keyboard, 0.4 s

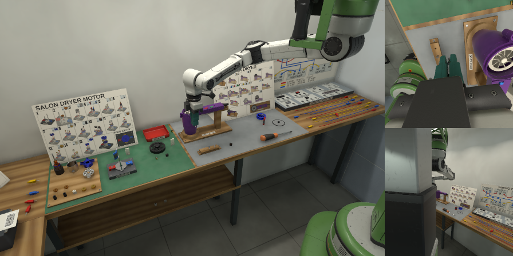R -9 636 1017, 0 100 0, -39 0 92, 8. Base. Camera 793, -2 55 84, 100 3 0

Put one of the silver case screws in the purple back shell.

> a54 r50 w58 x8
